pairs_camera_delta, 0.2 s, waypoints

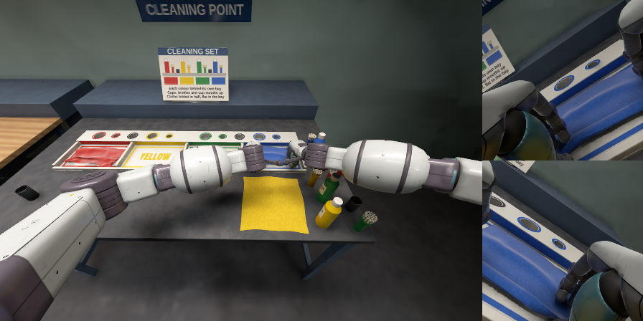R 243 0 837, 0 52 86, 1 -86 52, 26, tips 22 34 153, 30 80 154, 6 80 154. L 59 9 826, 0 52 85, 0 85 -52, 16, tips 22 -41 152, 30 -77 154, 6 -77 154. Base. Head 0 46. Camera 633, 0 -70 -72

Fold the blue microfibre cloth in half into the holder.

R: position x=+2 y=+0 z=-17 rotation rx=-0.2 ry=+0.0 rz=+0.0 grip=+1 thumb thumb_x=-1 thumb_y=-1 thumb_z=+1 index index_x=+0 index_y=+0 index_z=+0 middle middle_x=+0 middle_y=+0 middle_z=+0 | L: position x=+0 y=-2 z=-15 rotation rx=-0.3 ry=+0.2 rz=+0.3 grip=+15 thumb thumb_x=-1 thumb_y=+15 thumb_z=+3 index index_x=+0 index_y=+0 index_z=+0 | base forward=+0 left=+0 turn_left=+0.0 | head pan=+0.1 tilt=+0.0
